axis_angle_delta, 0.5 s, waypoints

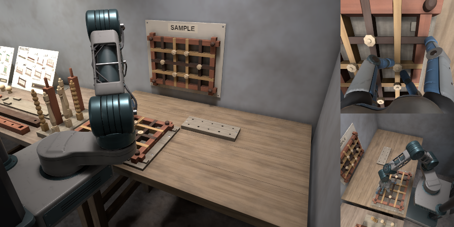R 435 139 850, 0 0 -100, 78 -62 0, 27, tips 0 -23 156, 97 0 156, 0 24 156, -98 0 155. Base. Camera -240 -611 1410, 71 51 -48, 56 -82 -3

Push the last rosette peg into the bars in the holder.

position: 0.0 0.0 6.3; rotation: -0.97 0.20 0.09 0.5; gripper: 3.9; thumb: 0.0 -0.6 0.1; index: 2.3 0.0 -1.5; middle: 0.0 0.6 0.1; ring: -2.4 0.0 -1.5
base: 0.0 0.0 0.0
